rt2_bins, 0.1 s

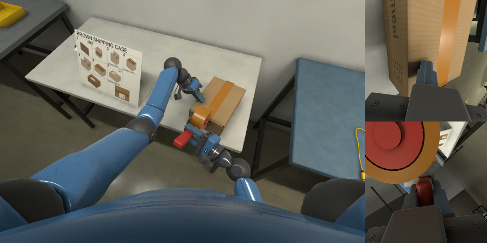R 368 -18 1007, 69 72 -12, -45 29 -85, 27. L 585 -95 908, -20 -61 -76, -53 -59 61, 0. Base. Head 0 61. Camera 92 1 1582, 48 0 -88, 0 -100 0

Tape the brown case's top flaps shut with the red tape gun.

0 128 127 124 128 130 128 255 128 128 128 128 128 128 255 128 128 128 128 128
